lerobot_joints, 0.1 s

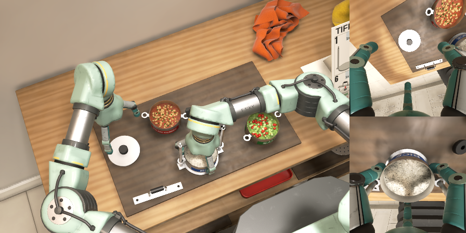R joints 74 -1 -87 87 -144 112 -10, 439 100 49, 0 0 -100, -49 -87 -1, 94, tips 0 -56 147, 48 27 147, -47 27 146. L joints 86 45 -73 83 -142 129 -94, 560 314 198, 0 0 -100, 9 -100 0, 129, tips 0 73 147, 63 -36 147, -63 -36 147. Torso joints 413. Base. Camera 61 313 1205, 41 -15 -90, -39 -92 -3
{"right_j1.pos": 73.6, "right_j2.pos": -1.1, "right_j3.pos": -87.1, "right_j4.pos": 87.0, "right_j5.pos": -143.7, "right_j6.pos": 112.0, "right_j7.pos": -9.7, "right_grip.pos": 66, "right_thumb_x.pos": 0.0, "right_thumb_y.pos": -56.1, "right_thumb_z.pos": 146.7, "right_index_x.pos": 47.8, "right_index_y.pos": 27.3, "right_index_z.pos": 146.6, "right_middle_x.pos": -47.0, "right_middle_y.pos": 27.0, "right_middle_z.pos": 146.4, "left_j1.pos": 85.7, "left_j2.pos": 44.7, "left_j3.pos": -73.0, "left_j4.pos": 83.3, "left_j5.pos": -141.8, "left_j6.pos": 129.4, "left_j7.pos": -93.8, "left_grip.pos": 91, "left_thumb_x.pos": 0.0, "left_thumb_y.pos": 72.9, "left_thumb_z.pos": 146.8, "left_index_x.pos": 62.8, "left_index_y.pos": -36.0, "left_index_z.pos": 147.1, "left_middle_x.pos": -62.8, "left_middle_y.pos": -36.1, "left_middle_z.pos": 147.1, "t1.pos": 413.3, "forward.pos": 0.0, "left.pos": 0.0, "turn_left.pos": 0.0}

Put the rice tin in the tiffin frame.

{"right_j1.pos": 73.4, "right_j2.pos": -1.2, "right_j3.pos": -87.2, "right_j4.pos": 86.6, "right_j5.pos": -143.7, "right_j6.pos": 111.9, "right_j7.pos": -9.8, "right_grip.pos": 56, "right_thumb_x.pos": 0.0, "right_thumb_y.pos": -53.6, "right_thumb_z.pos": 147.2, "right_index_x.pos": 44.3, "right_index_y.pos": 25.8, "right_index_z.pos": 147.1, "right_middle_x.pos": -43.6, "right_middle_y.pos": 24.9, "right_middle_z.pos": 146.4, "left_j1.pos": 85.7, "left_j2.pos": 44.6, "left_j3.pos": -73.0, "left_j4.pos": 83.1, "left_j5.pos": -141.8, "left_j6.pos": 129.4, "left_j7.pos": -93.9, "left_grip.pos": 91, "left_thumb_x.pos": 0.0, "left_thumb_y.pos": 72.5, "left_thumb_z.pos": 146.7, "left_index_x.pos": 63.1, "left_index_y.pos": -36.2, "left_index_z.pos": 147.0, "left_middle_x.pos": -63.1, "left_middle_y.pos": -36.2, "left_middle_z.pos": 147.0, "t1.pos": 413.3, "forward.pos": 0.0, "left.pos": -0.1, "turn_left.pos": 0.0}
